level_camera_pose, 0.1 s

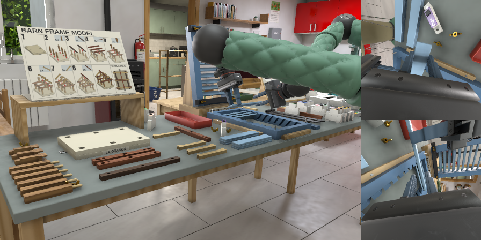R 344 217 1329, -54 42 73, -25 -91 33, 24. L 245 234 1323, 25 91 -34, -55 42 72, 35. Base. Camera 364, 1 23 97, 100 -3 0
R586554582446542573475409533024 L561558581525591466445542572035 B500500500

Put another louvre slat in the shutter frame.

R584555583446542573474409533024 L569558585525591466445542572025
